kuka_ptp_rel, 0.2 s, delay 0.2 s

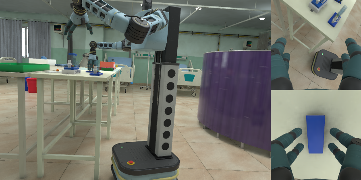R joints -33 67 36 89 -107 86 -112, 343 -595 811, 7 1 -100, 12 -99 0, 54, tips 19 -35 131, 19 35 131, -19 35 131, -19 -35 131. L joints 53 47 -32 100 -73 88 -110, 479 130 1037, -1 -77 -64, -90 -27 33, 112, tips 19 66 131, 19 -66 131, -19 -66 131, -19 66 131. Torso joints 645. Base. Camera 510 1274 896, -30 -94 -14, -95 30 6

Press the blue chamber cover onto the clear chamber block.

R: PTP_REL {A1 -0.09, A2 -0.03, A3 -0.05, A4 0.37, A5 -0.42, A6 -0.13, A7 0.86}
R: GRIP(53.4)
